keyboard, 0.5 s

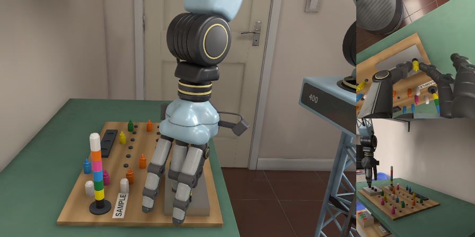R 31 350 508, -2 100 -5, -47 -5 -88, 12, tips 0 -19 175, 30 95 176, 0 17 178, -30 96 176. Camera 425, 1 39 92, 100 -3 0

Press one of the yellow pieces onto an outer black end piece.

> f4 w1 x12 thumb 0 5 -3 index 0 1 0 middle 0 -7 -5 ring 0 1 0
